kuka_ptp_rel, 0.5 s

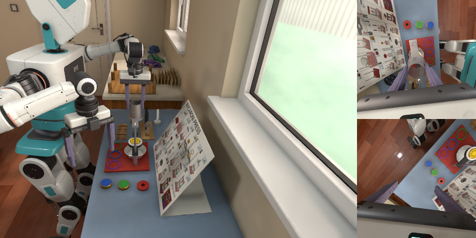R joints 108 84 -88 120 -78 106 -96, 340 -390 267, 0 0 -100, 73 69 0, 128. L joints 109 -1 -88 74 -72 97 -4, 431 -68 301, -1 0 -100, -99 -17 0, 54. Torso joints 375. Base. Camera 596 -1013 786, 4 87 -49, 100 1 9

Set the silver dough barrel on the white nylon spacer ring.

L: PTP_REL {A1 -7.61, A2 1.03, A3 -5.48, A4 5.38, A5 -6.04, A6 -7.94, A7 2.47}
L: GRIP(43.6)
